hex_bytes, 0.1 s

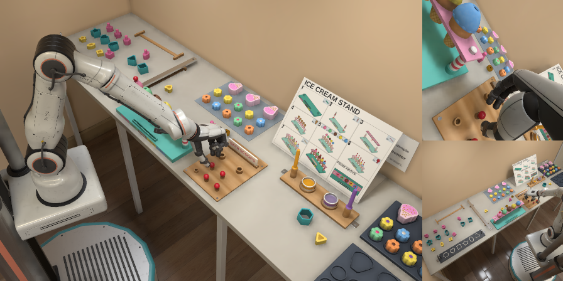R -5 1132 1055, 24 96 -14, 49 0 87, 40, tips 22 35 177, 34 96 178, 9 96 178, -14 57 94, -31 55 85. Base. Camera 1204, 0 70 71, 100 0 0

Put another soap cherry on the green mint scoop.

8237FF86F800800800C4580A8178018007EB8008007EB800800800800800800800800800800
